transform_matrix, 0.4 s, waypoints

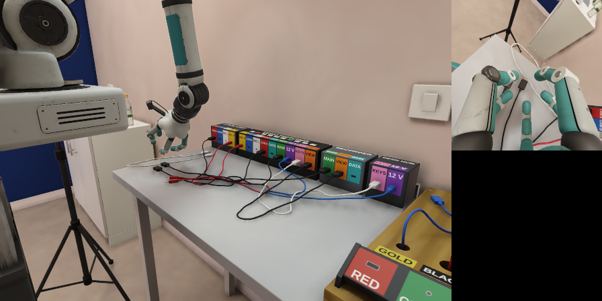R 408 226 105, -3 73 -68, 96 -17 -23, 55, tips 0 -36 147, 34 -11 147, 21 29 147, -21 29 146, -34 -11 146. Base. Camera -31 -608 350, 62 72 -29, 75 -66 -3
matrix: 0.281 0.959 -0.032 0.408 0.662 -0.169 0.730 0.226 0.695 -0.226 -0.682 0.105; gripper: 0.055; thumb: 0.000 -0.036 0.147; index: 0.034 -0.011 0.147; middle: 0.021 0.029 0.147; ring: -0.021 0.029 0.146; little: -0.034 -0.011 0.146
base: 0.000 0.000 0.000

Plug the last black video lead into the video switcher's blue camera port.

matrix: 0.232 0.969 -0.082 0.400 0.680 -0.101 0.726 0.240 0.695 -0.224 -0.683 0.092; middle: 0.020 0.028 0.146; ring: -0.021 0.028 0.147; little: -0.034 -0.011 0.147
